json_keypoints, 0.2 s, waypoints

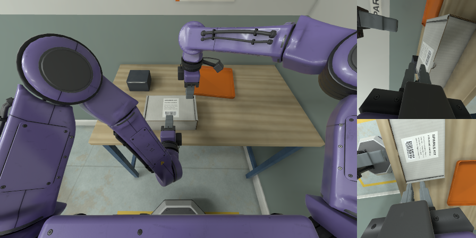R 537 -44 198, 0 0 -100, 100 2 0, 18. L 452 35 132, 99 1 -17, -17 -1 -99, 14. Base. Head 0 54. Camera 123 0 602, 58 0 -81, 0 -100 0
{"right": {"points": [537.6, -44.1, 317.6, 518.3, -44.5, 197.7, 556.3, -43.9, 197.6]}, "left": {"points": [333.9, 33.8, 153.0, 449.2, 35.3, 115.5, 455.0, 35.5, 149.3]}, "base": [0.0, 0.0, 0.000], "head": [-0.001, 0.950]}

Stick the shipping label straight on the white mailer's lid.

{"done": true}
